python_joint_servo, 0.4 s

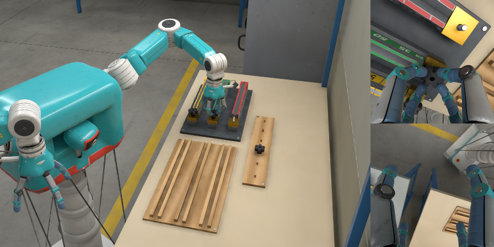R joints 115 81 -76 109 123 -104 -34, 374 -294 1145, 0 0 -100, 0 100 0, 126, tips 0 -73 123, 72 0 123, 0 72 123, -72 0 123. L joints 119 120 -120 120 -81 84 28, 299 521 948, 0 1 -100, 99 17 0, 28, tips 0 19 120, 20 0 122, 0 -22 121, -20 0 122. Torso joints 386. Base. Camera 1140 -657 1871, -53 63 -56, 77 64 0
right.servo_j([2.000, 1.417, -1.323, 1.897, 2.142, -1.822, -0.590])
right.gripper.move(0.126)
right.move_thumb(0.000, -0.073, 0.123)
right.move_index(0.072, 0.000, 0.123)
right.move_middle(0.000, 0.072, 0.123)
right.move_ring(-0.072, 0.000, 0.123)
left.servo_j([2.071, 2.100, -2.099, 2.089, -1.421, 1.461, 0.484])
left.gripper.move(0.028)
left.move_thumb(0.000, 0.019, 0.120)
left.move_index(0.020, 0.000, 0.122)
left.move_middle(0.000, -0.022, 0.121)
left.move_ring(-0.020, 0.000, 0.122)
torso.move(0.386)
base.move(0.000, 0.000, 0.000)

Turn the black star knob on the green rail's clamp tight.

right.servo_j([1.999, 1.416, -1.324, 1.896, 2.141, -1.822, -0.590])
left.servo_j([2.072, 2.097, -2.105, 2.084, -1.415, 1.457, -0.370])
left.gripper.move(0.013)
left.move_thumb(0.000, -0.003, 0.107)
left.move_index(-0.014, 0.000, 0.096)
left.move_middle(0.000, 0.013, 0.097)
left.move_ring(0.015, 0.000, 0.096)
